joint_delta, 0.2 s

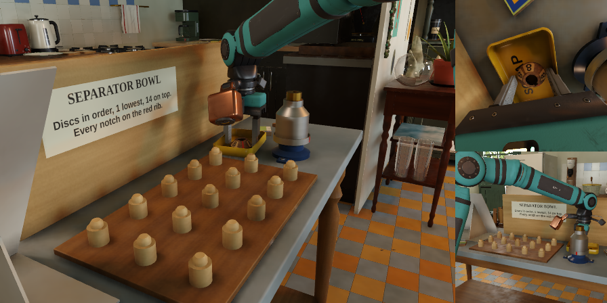R joints 53 14 96 0 70 -133, 491 -580 19, 0 0 -100, -98 18 0, 61. Camera 334 259 306, 21 -91 -35, -98 -22 -1

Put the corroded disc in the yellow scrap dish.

R501492479501527499500
